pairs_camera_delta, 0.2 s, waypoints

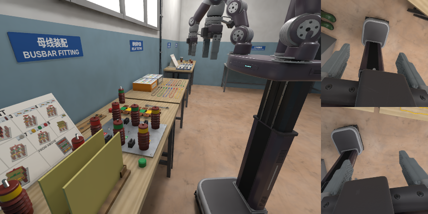R 247 -421 1186, -1 92 38, -7 -38 92, 94. L 224 -236 686, -1 92 39, -7 -39 92, 94. Base. Camera 1351, 1 -92 -39

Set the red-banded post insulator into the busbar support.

R: position x=+1 y=+0 z=+0 | L: position x=+1 y=+0 z=+0 | base forward=+12 left=+16 turn_left=-2.0
